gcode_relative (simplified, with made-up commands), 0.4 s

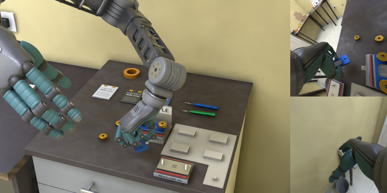R 570 -59 1243, 46 52 -72, 81 -58 9, 96, tips 15 -12 123, 21 106 124, 4 106 125, -13 107 122. L 397 292 851, 13 7 -99, 53 84 13, 17, tips 17 -25 107, 17 -69 108, 6 -44 63, -10 -43 56. Base. Camera 966 -362 1547, -54 65 -53, 77 64 -1

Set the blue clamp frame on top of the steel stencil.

T2 G91 G1 X53.2 Y9.6 Z1.6 A-5.6 B0.9 C26.6 S1.6
